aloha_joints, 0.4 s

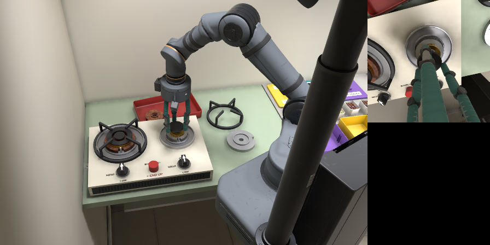R joints 53 -82 42 92 -14 53 7, 512 72 127, 0 1 -100, 13 -99 -1, 56. Torso joints 794. Base. Camera -287 565 987, 62 -41 -67, -54 -84 1
[0.933, -1.434, 0.737, 1.612, -0.236, 0.922, 0.121, 0.44, 0.794, 0.000, 0.000, 0.000]

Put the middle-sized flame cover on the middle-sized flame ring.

[0.938, -1.421, 0.738, 1.612, -0.245, 0.922, 0.110, 0.37, 0.794, 0.000, 0.000, 0.000]
